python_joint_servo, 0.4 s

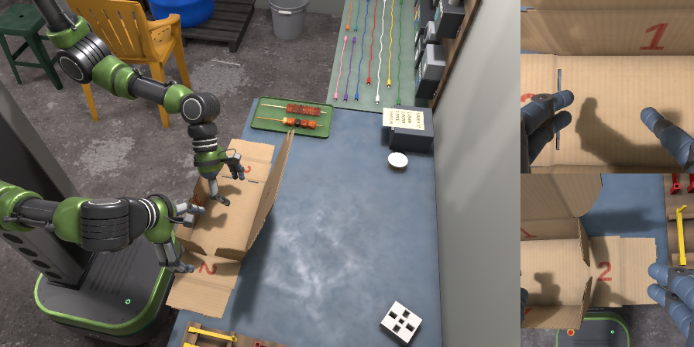R joints 6 0 106 46 -90 81, 538 -178 932, 37 6 -93, 4 -100 -5, 116, tips 0 -86 139, 12 48 147, -12 48 147. L joints -14 5 85 36 -69 83, 556 51 833, 36 2 -93, -11 -99 -6, 67, tips 0 42 146, 12 -41 147, -12 -43 147. Torso joints 713. Base. Camera 797 -524 1684, -16 59 -79, 97 22 -4
right.servo_j([0.111, -0.001, 1.845, 0.794, -1.578, 1.409])
right.gripper.move(0.116)
right.move_thumb(0.000, -0.086, 0.139)
right.move_index(0.012, 0.048, 0.147)
right.move_middle(-0.012, 0.048, 0.147)
left.servo_j([-0.253, 0.089, 1.479, 0.635, -1.199, 1.445])
left.gripper.move(0.067)
left.move_thumb(0.000, 0.042, 0.146)
left.move_index(0.012, -0.041, 0.147)
left.move_middle(-0.012, -0.043, 0.147)
torso.move(0.713)
base.move(0.000, 0.000, 0.000)

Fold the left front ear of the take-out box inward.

right.servo_j([-0.143, 0.055, 1.713, 0.671, -1.398, 1.522])
right.gripper.move(0.103)
right.move_thumb(0.000, -0.069, 0.145)
right.move_index(0.012, 0.050, 0.146)
right.move_middle(-0.012, 0.050, 0.147)
left.servo_j([-0.108, -0.075, 1.790, 0.696, -1.368, 1.418])
left.gripper.move(0.040)
left.move_thumb(0.000, 0.022, 0.143)
left.move_index(0.012, -0.025, 0.145)
left.move_middle(-0.012, -0.026, 0.145)
